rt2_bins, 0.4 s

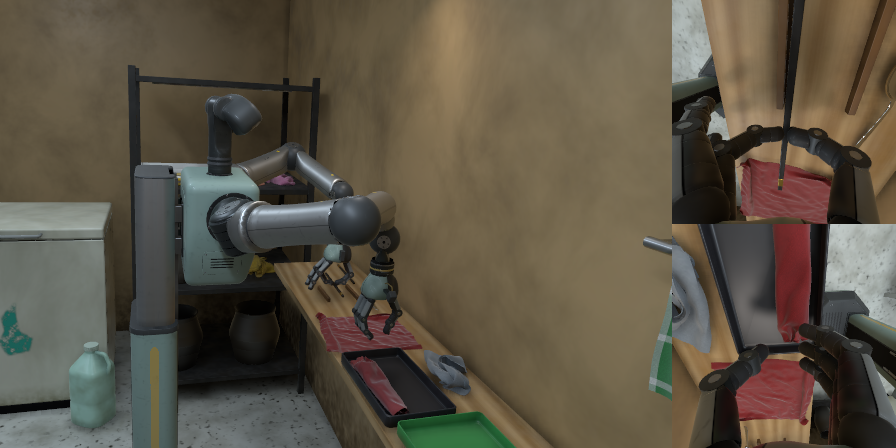R 414 -291 117, 0 0 -100, -100 -2 0, 34, tips 0 -27 145, 23 25 147, 0 25 147, -23 25 147. L 450 188 61, -8 0 -100, 100 -3 -8, 2, tips 0 12 128, 23 -82 143, 0 -7 130, -23 -82 143. Base. Camera -113 -1521 691, 30 93 -23, 95 -30 6

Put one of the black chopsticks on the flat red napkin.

0 128 128 128 128 128 128 185 128 128 128 128 128 128 128 128 128 128 128 128 118 78 129 128 128 132 255 128 128 128 128 128 128 128 128 128 128 128 128 128 128 128
